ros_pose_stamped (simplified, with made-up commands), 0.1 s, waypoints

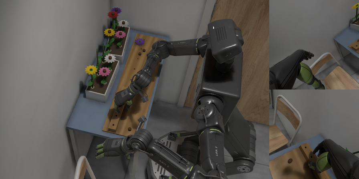R 437 109 870, -3 7 -100, 87 49 0, 16, tips 15 25 124, 15 69 125, 6 43 74, -10 40 66, -22 39 60. L 382 448 1071, 0 0 -100, -100 0 0, 96, tips 15 12 123, 21 -106 124, 4 -106 125, -13 -107 122, -28 -104 102. Base. Camera 221 992 2254, 11 -60 -80, -97 -25 5
right_pose: {position: {x: 0.4367, y: 0.1086, z: 0.8704}, orientation: {x: -0.505, y: -0.862, z: -0.021, w: 0.032}}
right_gripper: {position: 0.0162}
right_thumb: {thumb_x: 0.0149, thumb_y: 0.0248, thumb_z: 0.1244}
right_index: {index_x: 0.0151, index_y: 0.0686, index_z: 0.1255}
right_middle: {middle_x: 0.0063, middle_y: 0.0434, middle_z: 0.0744}
right_ring: {ring_x: -0.0100, ring_y: 0.0403, ring_z: 0.0661}
right_little: {little_x: -0.0217, little_y: 0.0394, little_z: 0.0599}
left_pose: {position: {x: 0.3816, y: 0.4478, z: 1.0708}, orientation: {x: 0.707, y: -0.707, z: 0.000, w: 0.002}}
left_gripper: {position: 0.0960}
left_thumb: {thumb_x: 0.0150, thumb_y: 0.0120, thumb_z: 0.1231}
left_index: {index_x: 0.0211, index_y: -0.1056, index_z: 0.1242}
left_middle: {middle_x: 0.0040, middle_y: -0.1062, middle_z: 0.1253}
left_ring: {ring_x: -0.0125, ring_y: -0.1069, ring_z: 0.1215}
left_little: {little_x: -0.0281, little_y: -0.1044, little_z: 0.1022}
base: {forward: 0.0000, left: 0.0000, turn_left: 0.000}

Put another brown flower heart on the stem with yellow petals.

right_pose: {position: {x: 0.3945, y: 0.1346, z: 0.8280}, orientation: {x: -0.502, y: -0.864, z: -0.025, w: 0.039}}
right_gripper: {position: 0.0170}
right_thumb: {thumb_x: 0.0146, thumb_y: 0.0244, thumb_z: 0.1244}
right_index: {index_x: 0.0148, index_y: 0.0693, index_z: 0.1255}
right_middle: {middle_x: 0.0062, middle_y: 0.0433, middle_z: 0.0745}
right_ring: {ring_x: -0.0098, ring_y: 0.0403, ring_z: 0.0665}
right_little: {little_x: -0.0215, little_y: 0.0394, little_z: 0.0600}
left_pose: {position: {x: 0.3818, y: 0.4480, z: 1.0708}, orientation: {x: 0.707, y: -0.707, z: 0.000, w: 0.001}}
base: {forward: 0.0004, left: 0.0003, turn_left: 0.000}
